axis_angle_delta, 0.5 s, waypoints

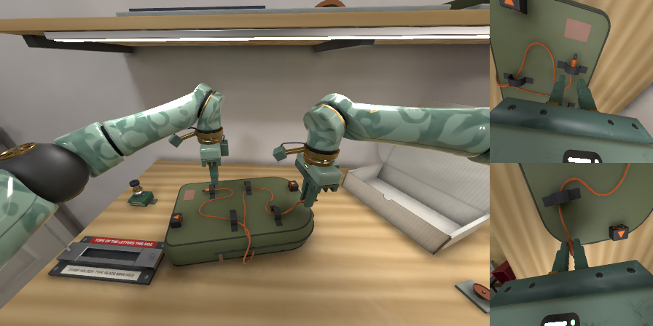R 526 -160 952, 0 0 -100, 99 14 0, 11. L 612 90 960, 0 0 -100, 99 14 0, 24. Base. Head 0 32. Camera 219 0 1255, 85 0 -53, 0 -100 0

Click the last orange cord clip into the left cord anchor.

right rotation: 0.91 0.27 0.32 0.1; gripper: 0.0
left position: -0.5 3.5 -1.3; rotation: 0.98 0.09 0.18 0.1
base: 0.0 0.0 0.0
